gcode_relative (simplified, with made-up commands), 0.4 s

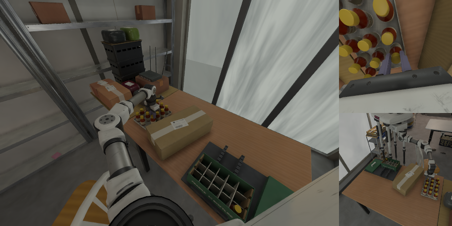R 882 -134 85, 0 0 -100, -90 -44 0, 24. Base. Head -21 41. Camera 249 -30 667, 70 -26 -66, -35 -94 0

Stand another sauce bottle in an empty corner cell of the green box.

G91 G1 X-6.7 Y-1.5 Z85.5 A0.0 B0.0 C-3.5 S19.9
